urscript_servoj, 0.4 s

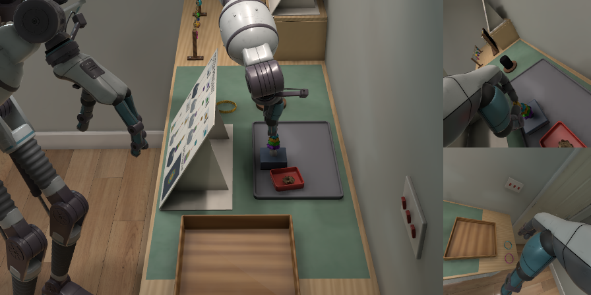R joints 103 58 -46 108 -113 96 -141, 729 -329 420, 0 0 -100, 100 0 0, 119, tips 21 -14 152, 30 130 154, 6 130 155. L joints 125 30 -117 79 91 -105 163, 781 262 115, 0 0 -100, 45 -90 0, 1, tips 24 -42 133, 27 -73 135, 9 -54 90. Torso joints 451. Base. Camera 1518 -1173 1150, -44 70 -56, 85 52 -2
servoj([1.8030, 1.0068, -0.8037, 1.8844, -1.9777, 1.6830, -2.4601]) # right
rq_move(0) # right
set_thumb([0.021, -0.014, 0.152]) # right
set_index([0.030, 0.130, 0.154]) # right
set_middle([0.006, 0.130, 0.155]) # right
servoj([2.1842, 0.5178, -2.0464, 1.3868, 1.5963, -1.8314, 2.8382]) # left
rq_move(252) # left
set_thumb([0.024, -0.042, 0.133]) # left
set_index([0.027, -0.073, 0.135]) # left
set_middle([0.009, -0.054, 0.090]) # left
set_torso([0.451])
set_base([0.000, 0.000, 0.0000])

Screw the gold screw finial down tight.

servoj([1.8030, 1.0058, -0.8043, 1.8847, -1.9785, 1.6834, -2.4593]) # right
servoj([2.2460, 0.5920, -2.1067, 1.5994, 1.3437, -1.6692, 2.4845]) # left
rq_move(254) # left
set_thumb([0.025, -0.046, 0.132]) # left
set_index([0.028, -0.070, 0.134]) # left
set_middle([0.009, -0.054, 0.085]) # left
set_base([0.000, 0.000, -0.0003])
